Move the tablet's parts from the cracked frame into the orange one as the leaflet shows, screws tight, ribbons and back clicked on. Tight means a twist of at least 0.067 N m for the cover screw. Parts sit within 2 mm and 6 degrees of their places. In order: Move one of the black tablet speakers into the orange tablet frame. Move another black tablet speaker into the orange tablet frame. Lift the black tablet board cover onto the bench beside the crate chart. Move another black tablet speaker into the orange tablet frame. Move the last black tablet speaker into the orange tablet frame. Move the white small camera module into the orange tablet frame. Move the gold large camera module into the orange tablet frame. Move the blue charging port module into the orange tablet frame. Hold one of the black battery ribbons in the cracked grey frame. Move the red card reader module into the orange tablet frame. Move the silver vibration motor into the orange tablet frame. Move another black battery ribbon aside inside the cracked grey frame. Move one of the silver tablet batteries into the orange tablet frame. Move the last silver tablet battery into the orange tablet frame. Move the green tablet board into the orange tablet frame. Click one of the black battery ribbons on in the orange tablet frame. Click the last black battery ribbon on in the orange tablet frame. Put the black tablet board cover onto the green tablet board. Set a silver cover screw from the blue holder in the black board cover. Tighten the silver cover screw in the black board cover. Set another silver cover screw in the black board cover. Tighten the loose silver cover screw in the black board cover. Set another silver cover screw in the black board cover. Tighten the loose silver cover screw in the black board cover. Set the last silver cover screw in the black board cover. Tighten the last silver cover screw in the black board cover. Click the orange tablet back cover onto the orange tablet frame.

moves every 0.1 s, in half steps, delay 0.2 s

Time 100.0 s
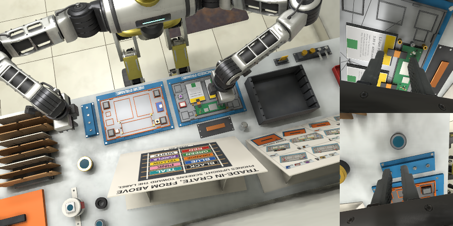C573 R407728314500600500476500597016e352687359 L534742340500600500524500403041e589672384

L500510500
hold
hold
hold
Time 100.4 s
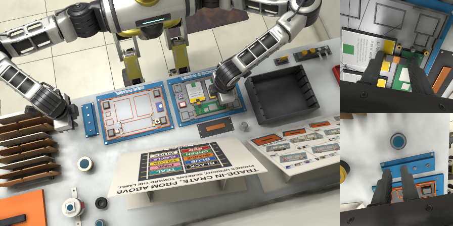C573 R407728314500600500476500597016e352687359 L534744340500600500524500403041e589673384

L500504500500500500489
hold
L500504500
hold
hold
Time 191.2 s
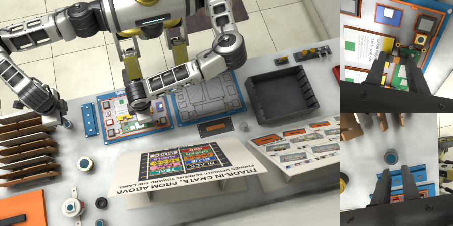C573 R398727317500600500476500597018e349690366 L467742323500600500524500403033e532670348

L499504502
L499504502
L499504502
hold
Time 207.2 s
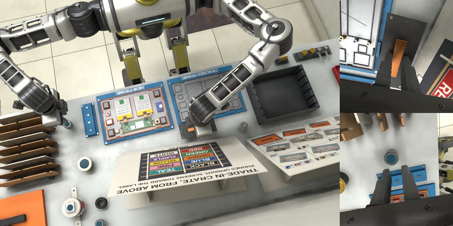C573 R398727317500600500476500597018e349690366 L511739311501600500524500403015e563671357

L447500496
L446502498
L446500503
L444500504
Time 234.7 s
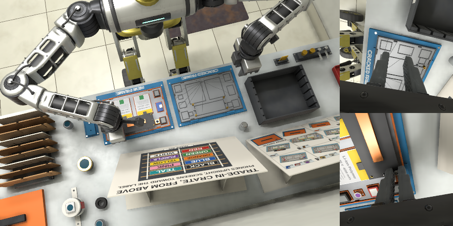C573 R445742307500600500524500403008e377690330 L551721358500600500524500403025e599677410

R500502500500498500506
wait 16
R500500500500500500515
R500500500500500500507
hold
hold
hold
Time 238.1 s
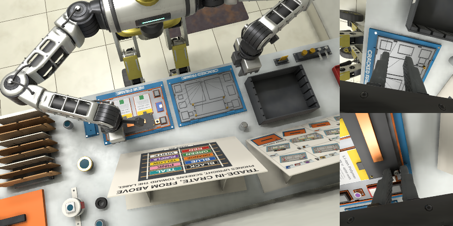C573 R445742307500600500525500403015e377690330 L551721358500600500524500403025e599677410

R500500500500438500500
R500500500500438500500
R500500500500438500500
R500500500500438500500
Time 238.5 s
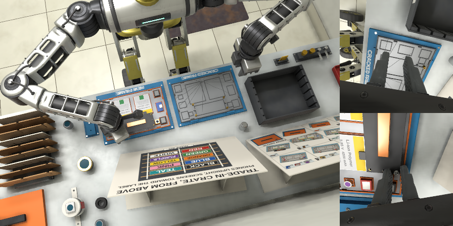C573 R445742307500600500562500422015e377691330 L551721358500600500524500403025e599677410

R500500500500438500500
R500500500500438500500
R500500500500436500500
R500500500500436500500
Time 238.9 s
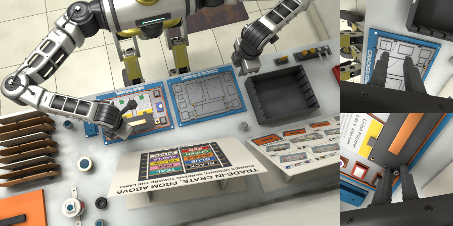C573 R445742307500600500591500458015e377691330 L551721358500600500524500403025e599677410

R500500500500438500500
R500500500500438500500
R500500500500438500500
R500500500500438500500
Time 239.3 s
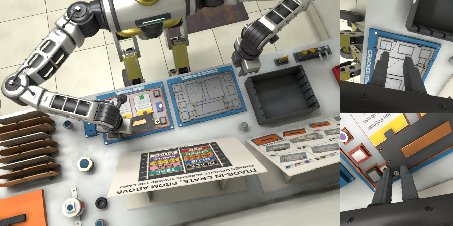C573 R445742307500600500600500503015e377692330 L551721358500600500524500403025e599677410

R500500500500438500500
R500500500500438500500
R500500500500438500500
R500500500500438500500
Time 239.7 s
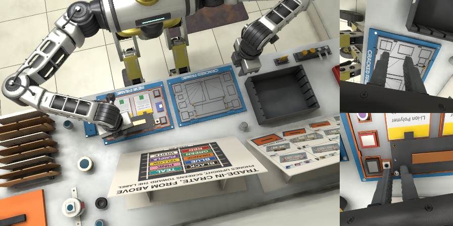C573 R445742307500600500588500548015e377693330 L551721358500600500524500403025e599677410

R500500500500438500500
R500500500500438500500
R500500500500438500500
R500500500500438500500
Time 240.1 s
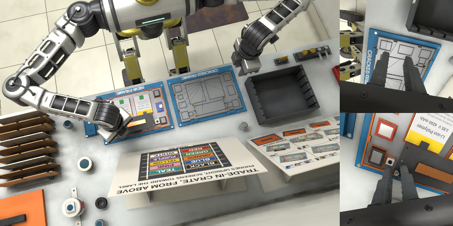C573 R445742307500600500557500582015e377693330 L551721358500600500524500403025e599677410

R500500500500438500500
R500500500500438500500
R500500500500438500500
R500500500500436500500
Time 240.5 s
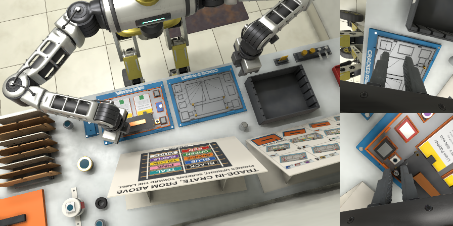C573 R445742307500600499515501599015e377693330 L551721358500600500524500403025e599677410

R500500500500442500500
R500500500500466500500
hold
hold
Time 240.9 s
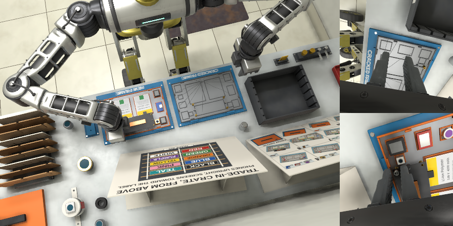C573 R445742307500600499476501597015e377694330 L551721358500600500524500403025e599677410

hold
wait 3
R500500500500500500496
hold
R500500500500500500497
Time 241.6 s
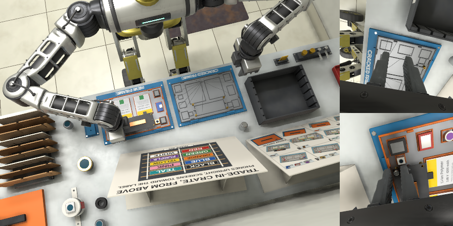C573 R445742307500600499476501597011e377694330 L551721358500600500524500403025e599677410

hold
hold
hold
R498500499500500500497
hold
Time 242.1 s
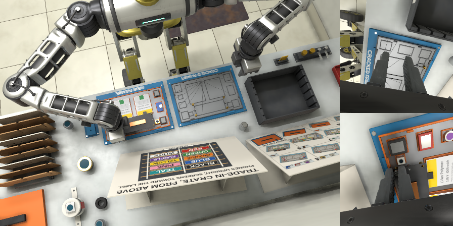C573 R445742307500600499476501597009e377694330 L551721358500600500524500403025e599677410

hold
hold
R500500500
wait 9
R500500500500502500500
R500500500500514500500
R500500500500526500500
R500500500500530500500
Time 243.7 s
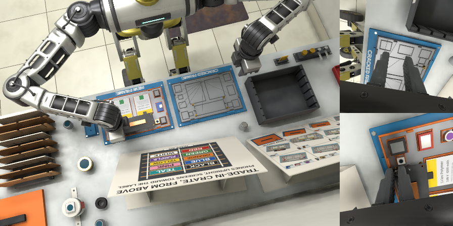C573 R445742307500600499478501598008e377694330 L551721358500600500524500403025e599677410

R500500500500530500500
R500500500500532500500
R500500500500532500500
R500500500500530500500
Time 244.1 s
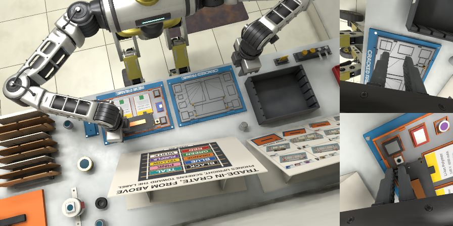C573 R445742307500600499500501600008e377694330 L551721358500600500524500403025e599677410

R500500500500530500500
R500500500500532500500
R500500500500532500500
R500500500500530500500
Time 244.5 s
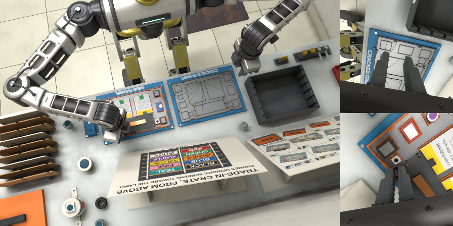C573 R445742307500600499527501596008e377694330 L551721358500600500524500403025e599677410

R500500500500530500500
R500500500500530500500
R500500500500532500500
R500500500500532500500
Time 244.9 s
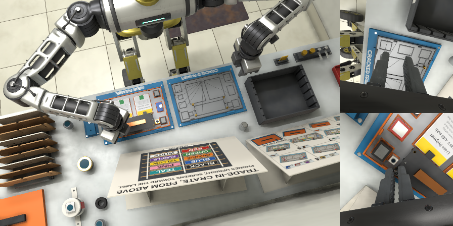C573 R445742307500600500545501589008e377694330 L551721358500600500524500403025e599677410

R500500500500530500500
R500500500500530500500
R500500500500528500500
R500500500500516500500
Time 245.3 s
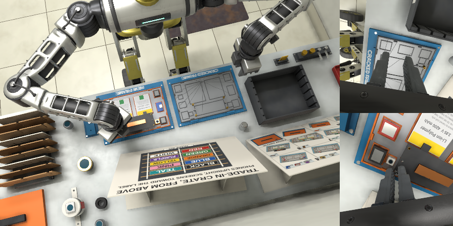C573 R445742307500600500565501576008e377695330 L551721358500600500524500403025e599677410

R500500500500506500500
hold
hold
R500500500500506500500
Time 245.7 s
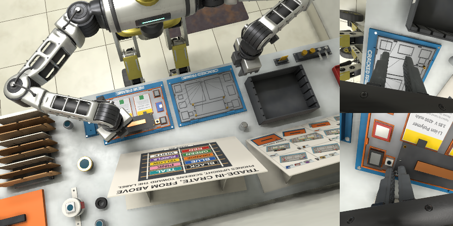C573 R445742307500600500573501569008e377695330 L551721358500600500524500403025e599677410

R500500500500532500500
R500500500500560500500
R501500498500574500500
R501500498500576500500
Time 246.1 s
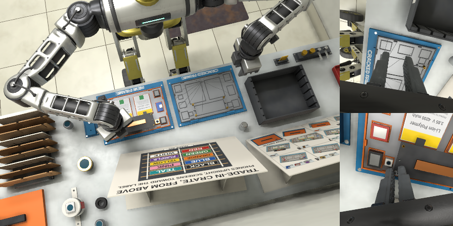C573 R445742307500600500583501556008e377695330 L551721358500600500524500403025e599677410

R500500500500576500500
R500500500500574500500
R500500500500574500500
R500500500500576500500
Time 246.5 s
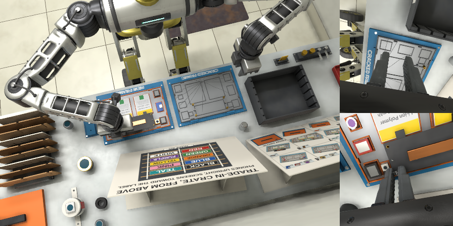C573 R445742307499600500600501504008e378695330 L551721358500600500524500403025e599677410

R500500500500576500500
R500500500500574500500
R500500500500574500500
R500500500500576500500
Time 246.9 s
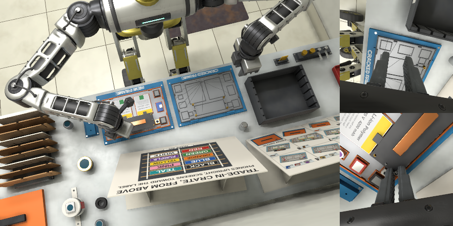C573 R445742307500600500587501450008e378696330 L551721358500600500524500403025e599677410

R500500500500576500500
R500500500500574500500
R500500500499568502500
R500500500499542502500
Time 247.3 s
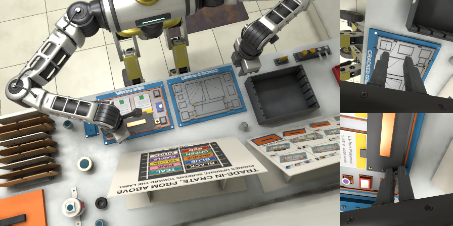C573 R445742307500600501547501412008e378696330 L551721358500600500524500403025e599677410

hold
hold
R500500500500500500508
hold
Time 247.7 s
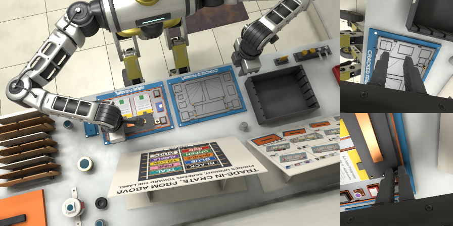C573 R445742307499600500523500403008e378696330 L551721358500600500524500403025e599677410

hold
hold
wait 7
R500500500500494500500
R500500500500472500500
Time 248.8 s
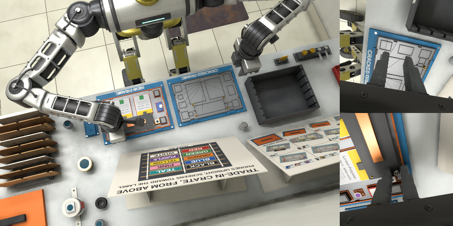C573 R445742307499600500523500403016e378696330 L551721358500600500524500403025e599677410

R500500500500450500500
R500500500500438500500
R500500500500436500500
R500500500500438500500
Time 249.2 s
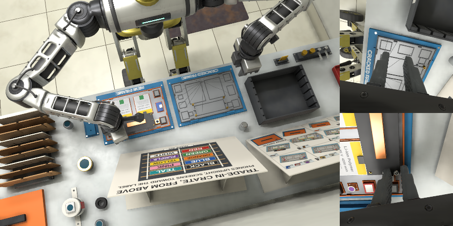C573 R445742307499600500552501415016e378697330 L551721358500600500524500403025e599677410

R500500500500438500500
R498500499500438500500
R498500499500438500500
R500500500500438500500
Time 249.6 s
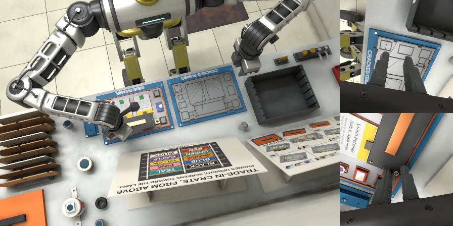C573 R445742307499600500588501452016e378697330 L551721358500600500524500403025e599677410

R500500500500438500500
R502500501500438500500
R500500500500438500500
R500500500500438500500
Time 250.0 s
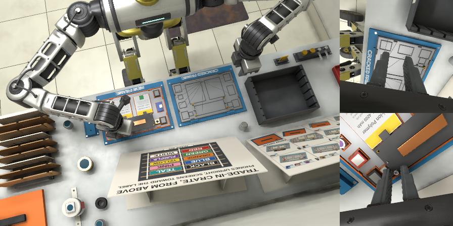C573 R445742307499600499600500491016e378697330 L551721358500600500524500403025e599677410

R499500502500438500500
R499500502500436500500
R500500500500438500500
R501500498500438500500
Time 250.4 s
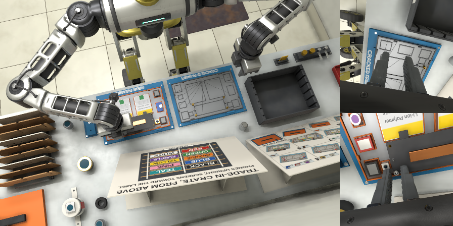C573 R445742307500600499591501542016e378697330 L551721358500600500524500403025e599677410

R501500498500438500500
R500500500500438500500
R500500500500438500500
R500500500500438500500
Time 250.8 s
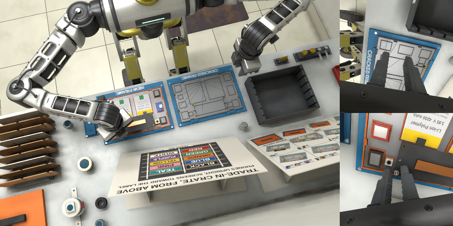C573 R445742307500600499567501574016e378698330 L551721358500600500524500403025e599677410

R500500500500438500500
R500500500500438500500
R500500500500436500500
R500500500500436500500
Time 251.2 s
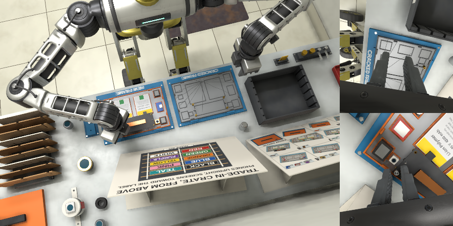C573 R445742307500600499526501596016e377698330 L551721358500600500524500403025e599677410

R500500500500438500500
R500500500500444500500
R500500500500466500500
hold
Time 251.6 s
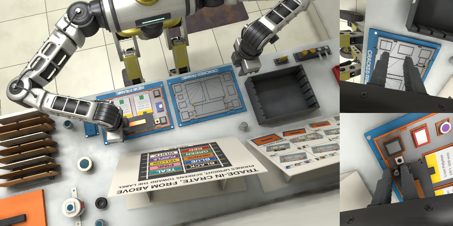C573 R445742307501600499481501598016e377698330 L551721358500600500524500403025e599677410

hold
hold
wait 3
R500500500500500500496
hold
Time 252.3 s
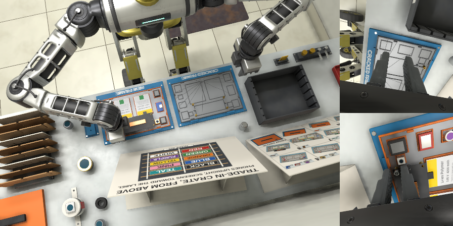C573 R445742307501600499477501597016e377698330 L551721358500600500524500403025e599677410

R500500500500500500497
hold
R500500500500500500497
hold
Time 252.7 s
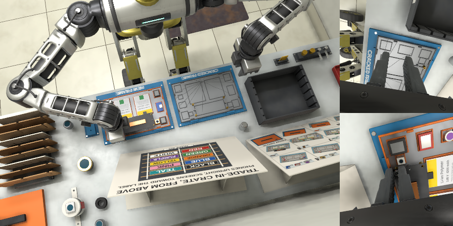C573 R445742307501600499477501597009e377698330 L551721358500600500524500403025e599677410

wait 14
R500500500500508500500
R500500500500536500500
R500500500500564500500
R500500500500578500500
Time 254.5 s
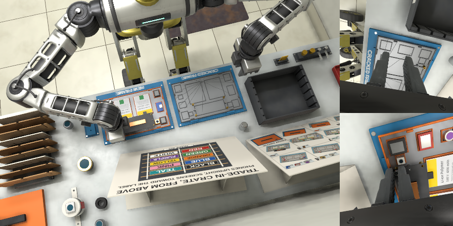C573 R445742307501600499482501598008e377698330 L551721358500600500524500403025e599677410

R500500500500580500500
R500500500500580500500
R500500500500582500500
R500500500500582500500
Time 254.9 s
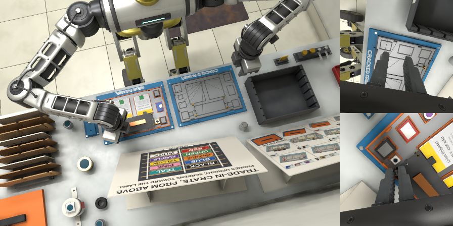C573 R445742307500600499538501593008e378699330 L551721358500600500524500403025e599677410

R500500500500580500500
R500500500500580500500
R500500500500580500500
R500500500500580500500
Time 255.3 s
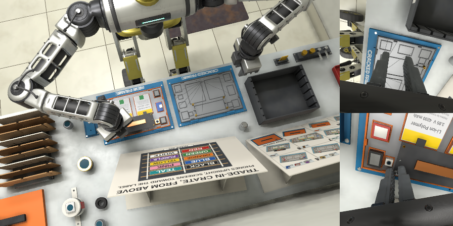C573 R445742307500600499587501549008e378699330 L551721358500600500524500403025e599677410

R500500500500580500500
R500500500500582500500
R500500500500582500500
R500500500500580500500
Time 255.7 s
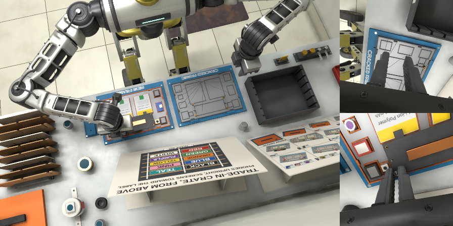C573 R445742307499600500600501491008e378700330 L551721358500600500524500403025e599677410

R500500500500580500500
R500500500500580500500
R500500500500580500500
R500500500500580500500
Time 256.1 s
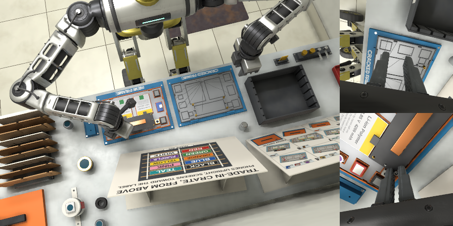C573 R445742307499600500582501442008e379701330 L551721358500600500524500403025e599677410

R500500500500580500500
R500500500500574500500
R500500500500544500500
hold
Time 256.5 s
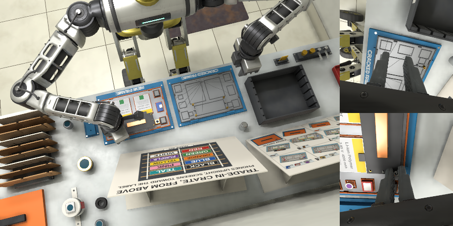C573 R445742307499600500536501407008e379701330 L551721358500600500524500403025e599677410

R500500500500502500500
hold
hold
R500500500500500500508
